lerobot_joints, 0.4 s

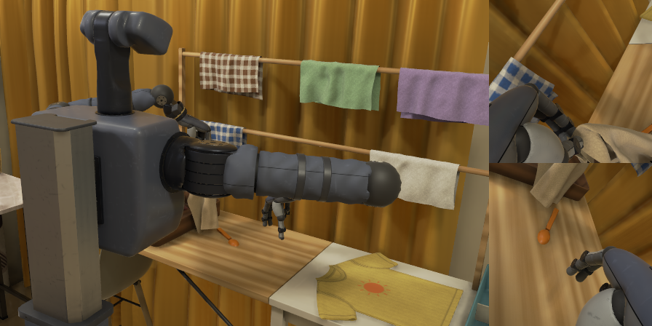R joints 84 67 -100 119 75 -41 8, 470 -202 117, 0 0 -100, 66 75 -1, 80, tips 15 -1 124, 24 94 125, 6 94 125, -10 40 66, -21 39 59. L joints 86 46 -75 106 77 -63 19, 565 110 272, 6 -6 -100, -75 66 -9, 0, tips 18 -43 122, 17 -57 126, 5 -51 124, -10 -43 56, -22 -42 51. Torso joints 702. Base. Camera -715 -689 680, 86 43 -28, 46 -89 4
{"right_j1.pos": 84.0, "right_j2.pos": 66.8, "right_j3.pos": -100.3, "right_j4.pos": 119.0, "right_j5.pos": 75.4, "right_j6.pos": -40.9, "right_j7.pos": 7.7, "right_grip.pos": 83, "right_thumb_x.pos": 14.9, "right_thumb_y.pos": -0.6, "right_thumb_z.pos": 124.5, "right_index_x.pos": 23.6, "right_index_y.pos": 94.0, "right_index_z.pos": 125.5, "right_middle_x.pos": 6.4, "right_middle_y.pos": 93.8, "right_middle_z.pos": 124.9, "right_ring_x.pos": -9.6, "right_ring_y.pos": 40.3, "right_ring_z.pos": 65.8, "right_little_x.pos": -21.4, "right_little_y.pos": 39.3, "right_little_z.pos": 59.4, "left_j1.pos": 85.6, "left_j2.pos": 46.3, "left_j3.pos": -74.5, "left_j4.pos": 105.6, "left_j5.pos": 77.4, "left_j6.pos": -62.6, "left_j7.pos": 19.3, "left_grip.pos": 0, "left_thumb_x.pos": 17.8, "left_thumb_y.pos": -43.4, "left_thumb_z.pos": 122.4, "left_index_x.pos": 16.5, "left_index_y.pos": -57.3, "left_index_z.pos": 125.7, "left_middle_x.pos": 5.0, "left_middle_y.pos": -51.3, "left_middle_z.pos": 123.8, "left_ring_x.pos": -10.3, "left_ring_y.pos": -43.0, "left_ring_z.pos": 55.7, "left_little_x.pos": -21.9, "left_little_y.pos": -41.8, "left_little_z.pos": 50.7, "t1.pos": 701.9, "forward.pos": 0.0, "left.pos": 0.0, "turn_left.pos": 0.0}

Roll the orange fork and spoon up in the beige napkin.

{"right_j1.pos": 84.0, "right_j2.pos": 66.8, "right_j3.pos": -100.3, "right_j4.pos": 119.0, "right_j5.pos": 75.4, "right_j6.pos": -40.9, "right_j7.pos": 7.7, "right_grip.pos": 83, "right_thumb_x.pos": 14.9, "right_thumb_y.pos": -0.5, "right_thumb_z.pos": 124.5, "right_index_x.pos": 23.6, "right_index_y.pos": 93.9, "right_index_z.pos": 125.4, "right_middle_x.pos": 6.3, "right_middle_y.pos": 94.0, "right_middle_z.pos": 124.9, "right_ring_x.pos": -9.6, "right_ring_y.pos": 40.3, "right_ring_z.pos": 65.9, "right_little_x.pos": -21.2, "right_little_y.pos": 39.4, "right_little_z.pos": 59.5, "left_j1.pos": 85.6, "left_j2.pos": 46.3, "left_j3.pos": -74.5, "left_j4.pos": 105.6, "left_j5.pos": 77.4, "left_j6.pos": -62.6, "left_j7.pos": 19.3, "left_grip.pos": 0, "left_thumb_x.pos": 19.7, "left_thumb_y.pos": -70.8, "left_thumb_z.pos": 107.6, "left_index_x.pos": 19.5, "left_index_y.pos": -37.0, "left_index_z.pos": 117.2, "left_middle_x.pos": 5.0, "left_middle_y.pos": -38.6, "left_middle_z.pos": 116.1, "left_ring_x.pos": -10.6, "left_ring_y.pos": -42.6, "left_ring_z.pos": 55.9, "left_little_x.pos": -21.3, "left_little_y.pos": -41.0, "left_little_z.pos": 51.5, "t1.pos": 702.0, "forward.pos": 0.0, "left.pos": 0.0, "turn_left.pos": 0.0}
